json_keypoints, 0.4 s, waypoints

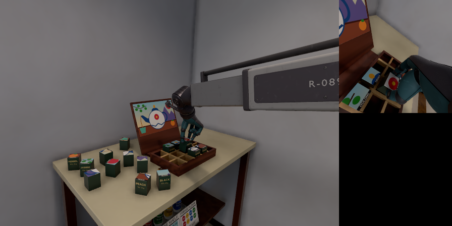R 774 22 86, 5 13 -99, 38 -92 -10, 37, tips 15 16 123, 24 68 124, 7 69 123, -8 28 65, -17 31 56. Base. Camera 58 418 390, 90 -38 -22, -38 -93 4
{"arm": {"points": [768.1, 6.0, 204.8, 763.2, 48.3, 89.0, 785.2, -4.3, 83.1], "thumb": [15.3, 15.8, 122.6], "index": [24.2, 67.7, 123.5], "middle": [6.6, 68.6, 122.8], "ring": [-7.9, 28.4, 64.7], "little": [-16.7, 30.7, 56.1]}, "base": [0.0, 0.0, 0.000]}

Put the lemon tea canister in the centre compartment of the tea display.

{"arm": {"points": [767.4, 4.0, 198.2, 765.5, 39.4, 81.7, 781.7, 0.6, 77.3], "thumb": [16.1, 28.3, 120.8], "index": [23.1, 60.1, 122.3], "middle": [6.4, 64.8, 121.7], "ring": [-8.1, 28.5, 63.3], "little": [-16.3, 30.7, 56.7]}, "base": [-0.1, 0.0, 0.000]}
